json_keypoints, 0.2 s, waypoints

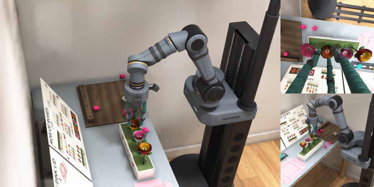R 462 144 167, 0 -1 -100, -77 64 0, 45. Base. Camera 821 1331 1332, -23 -74 -63, -96 27 5
{"arm": {"points": [462.5, 145.1, 287.5, 486.8, 123.2, 167.6, 437.3, 164.6, 167.4]}, "base": [0.0, 0.0, 0.000]}

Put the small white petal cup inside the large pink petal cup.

{"arm": {"points": [460.2, 130.1, 309.8, 487.1, 106.3, 190.0, 432.9, 151.5, 189.7]}, "base": [0.0, 0.1, 0.000]}
